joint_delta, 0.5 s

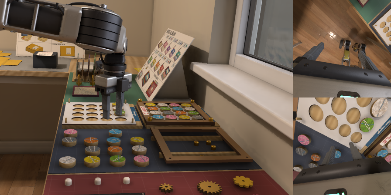R joints 81 47 -97 99 -98 78 -51, 450 -211 52, 0 0 -100, 97 25 1, 45. L joints -25 126 38 128 -60 76 -127, 324 240 249, 0 0 -100, 0 -100 0, 110. Torso joints 365. Base. Camera -91 -1027 384, 61 74 -27, 78 -62 7

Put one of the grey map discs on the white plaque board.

R479744487706457482491500 B500500500
